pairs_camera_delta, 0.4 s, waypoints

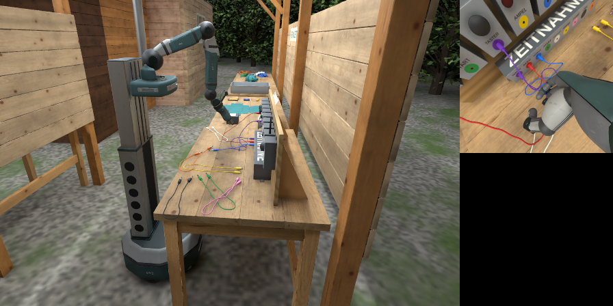R 11 -222 1789, 36 24 90, 37 85 -38, 14, tips 18 27 106, 18 67 108, 6 44 74. Base. Camera 1509, 1 -92 -39

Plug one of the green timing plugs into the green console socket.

position x=-28 y=+66 z=-102 rotation rx=-20.1 ry=-11.8 rz=-12.2 grip=+1 thumb thumb_x=+0 thumb_y=+0 thumb_z=+0 index index_x=+0 index_y=+0 index_z=+0 middle middle_x=+0 middle_y=+0 middle_z=+0 | base forward=+0 left=+0 turn_left=+0.0
